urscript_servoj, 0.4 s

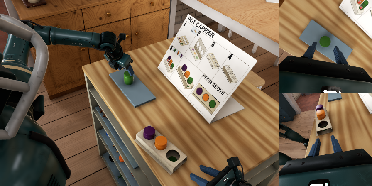R joints 53 5 -30 44 -94 96 -90, 531 2 55, -32 80 -50, 93 37 -1, 36. L joints 90 90 -98 105 -114 65 57, 438 532 101, 36 25 -90, 58 -81 1, 58. Torso joints 381. Camera 226 -325 769, 23 70 -68, 95 -30 0
servoj([0.9286, 0.0791, -0.5198, 0.7736, -1.6364, 1.6694, -1.5713]) # right
rq_move(171) # right
servoj([1.5621, 1.5680, -1.7155, 1.8316, -1.9910, 1.1426, 0.9983]) # left
rq_move(121) # left
set_torso([0.381])

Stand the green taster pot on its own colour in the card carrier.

servoj([0.9280, 0.0795, -0.5196, 0.7753, -1.6362, 1.6696, -1.5706]) # right
servoj([1.5138, 1.5254, -1.7428, 1.7525, -2.0012, 1.0583, 0.9947]) # left
